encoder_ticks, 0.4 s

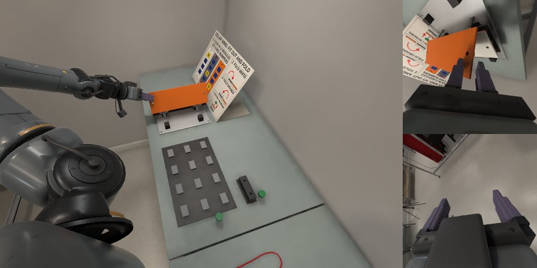R joints -55 56 -92 135 -72 -93 13, -417 -257 949, -78 -20 -59, 15 86 -49, 94. L joints 55 141 -107 111 5 10 121, 156 749 925, 67 32 -67, -64 70 -30, 28. Torso joints 334. Base. Head 72 52. Camera 184 71 1461, 20 59 -78, 95 -32 0
1424,2685,1001,3589,1228,985,2191,94,2678,3648,830,3305,2103,2167,3421,28,334,0,0,2048,2862,2636

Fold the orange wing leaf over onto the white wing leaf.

1424,2686,1001,3590,1229,985,2190,94,2732,3609,833,3238,2053,2184,3597,28,334,0,0,2048,2861,2636
